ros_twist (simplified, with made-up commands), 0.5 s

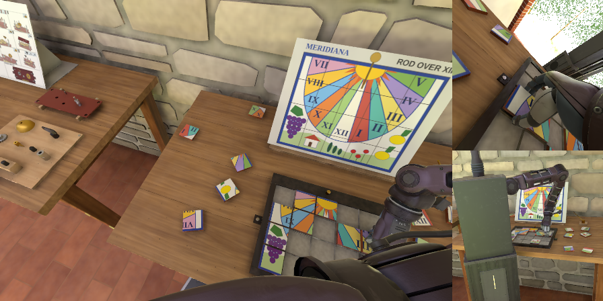R 141 -403 870, 2 5 -100, -87 50 1, 52, tips 13 6 104, 20 70 105, 5 71 106, -9 36 48, -18 35 44. Base. Camera 120 -17 1432, 55 -10 -83, -19 -98 0

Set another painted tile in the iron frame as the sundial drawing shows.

twist: {linear: {x: -0.001, y: -0.003, z: -0.001}, angular: {x: 0.00, y: 0.00, z: 0.00}}
gripper: {position: 0.038}
thumb: {thumb_x: 0.002, thumb_y: -0.016, thumb_z: 0.000}
index: {index_x: 0.002, index_y: 0.008, index_z: 0.001}
middle: {middle_x: 0.000, middle_y: 0.005, middle_z: 0.001}
ring: {ring_x: 0.000, ring_y: 0.000, ring_z: 0.000}
little: {little_x: 0.000, little_y: 0.000, little_z: 0.000}
cmd_vel: {linear: {x: 0.000, y: 0.000}, angular: {z: 0.000}}
